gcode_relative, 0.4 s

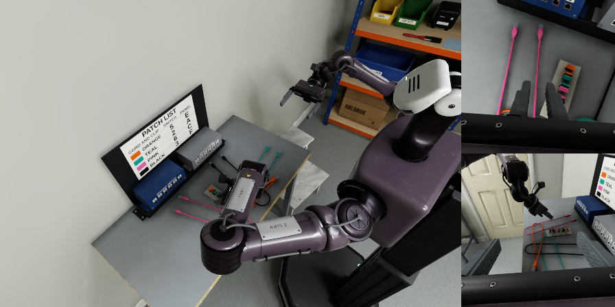R 454 -108 297, -8 96 -28, 100 8 1, 110. L 475 305 92, 60 29 -74, 44 -90 0, 22. Base. Camera 42 587 965, 50 -41 -76, -69 -72 -6

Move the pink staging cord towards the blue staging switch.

T1 G91 G1 X0.1 Y-0.1 Z0.0
T2 G91 G1 X20.4 Y10.4 Z-46.5 A0.0 B0.0 C0.5 S21.6
